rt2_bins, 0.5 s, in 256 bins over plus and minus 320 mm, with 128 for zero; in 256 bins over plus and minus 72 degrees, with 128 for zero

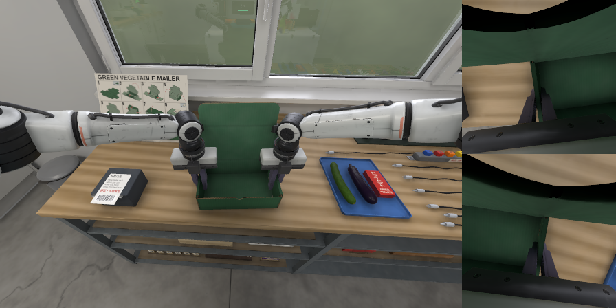R 503 -155 28, 1 0 -100, 3 -100 0, 9. L 495 104 38, 1 -1 -100, 4 -100 1, 12. Base. Head 0 45. Camera 150 1 542, 71 0 -71, 0 -100 0

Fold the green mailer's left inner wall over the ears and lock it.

0 128 128 128 128 128 128 242 128 128 122 129 128 127 241 128 128 128 128 128
